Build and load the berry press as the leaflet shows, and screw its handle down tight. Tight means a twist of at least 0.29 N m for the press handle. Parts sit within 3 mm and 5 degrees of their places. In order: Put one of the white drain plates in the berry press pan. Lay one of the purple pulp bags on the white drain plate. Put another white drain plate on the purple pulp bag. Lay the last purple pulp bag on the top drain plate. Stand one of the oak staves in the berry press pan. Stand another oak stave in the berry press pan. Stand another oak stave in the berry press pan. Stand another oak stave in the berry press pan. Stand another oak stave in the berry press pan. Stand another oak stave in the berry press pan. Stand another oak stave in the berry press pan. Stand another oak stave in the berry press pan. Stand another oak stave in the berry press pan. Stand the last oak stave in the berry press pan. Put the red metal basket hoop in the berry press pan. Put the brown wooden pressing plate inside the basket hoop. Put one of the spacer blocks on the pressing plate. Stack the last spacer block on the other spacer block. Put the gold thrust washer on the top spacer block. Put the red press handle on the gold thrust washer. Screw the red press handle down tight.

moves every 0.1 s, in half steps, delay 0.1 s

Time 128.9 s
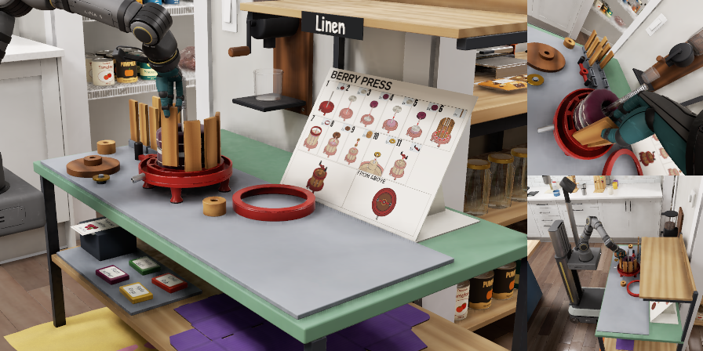C517 R450589644499600497530504595007t514526605i518545606m504546605e372527642

hold
R502504502
R505510503
R505514505
R505516503
R502514502
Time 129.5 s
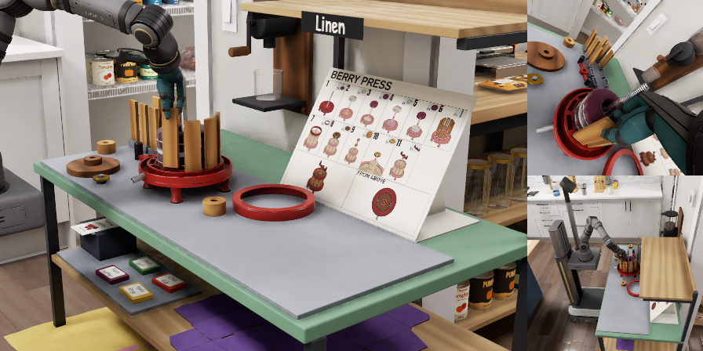C517 R451590644499600497530504595007t514526605i518545606m504546605e373528642

R500514500
R500514500
R498516498
R500516498
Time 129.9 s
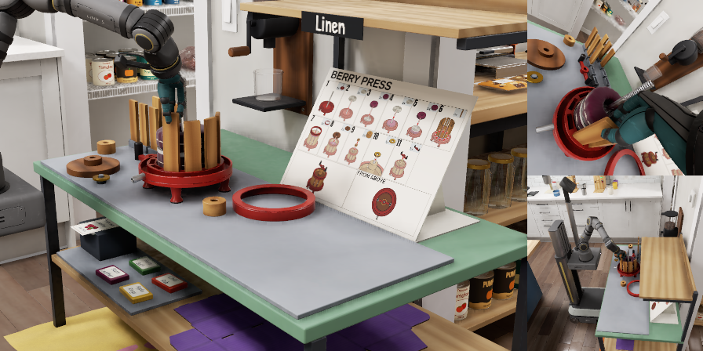C517 R450593645499600497530504595007t514526605i518545606m504546605e374528643

R498516498
hold
R500506500
hold
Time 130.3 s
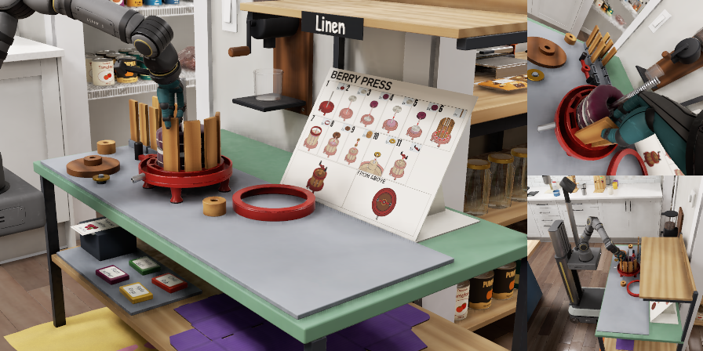C517 R450595644499600497530504595007t514526605i518545606m504546605e374528643

hold
hold
R500502500t500504499m500499500
R500504500t500501500i500499500m500499500
R500508500t500499500i500501500m500501500
